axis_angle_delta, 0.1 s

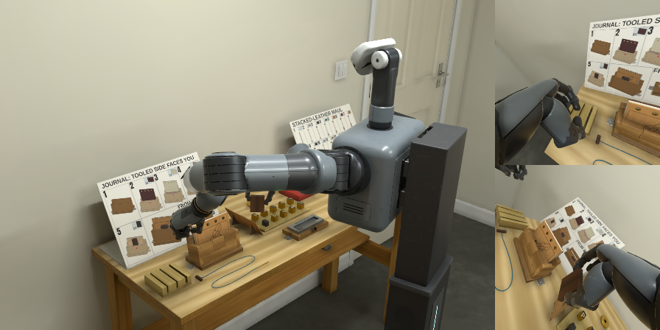R 507 -113 172, 21 6 -98, 90 39 21, 29, tips 17 14 124, 26 75 125, 6 45 63, -14 43 56. L 531 234 188, 13 -37 -92, -83 -54 10, 3, tips 18 -32 107, 25 -59 108, 6 -44 75, -13 -40 67. Base. Camera -459 1385 1058, 51 -76 -39, -83 -56 1

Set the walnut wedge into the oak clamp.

right position: 0.8 3.7 0.5; rotation: 0.14 0.10 0.98 9.1; gripper: 1.4; thumb: 0.5 2.8 -0.6; index: -0.2 -2.6 -0.8; middle: 0.0 0.0 0.0; ring: 0.0 0.0 0.0
left position: 0.0 0.0 0.0; gripper: 0.5; thumb: 0.0 0.0 0.1; index: 0.0 -0.2 0.1; middle: 0.0 0.0 0.0; ring: 0.0 0.0 0.0
base: 0.0 0.0 0.0
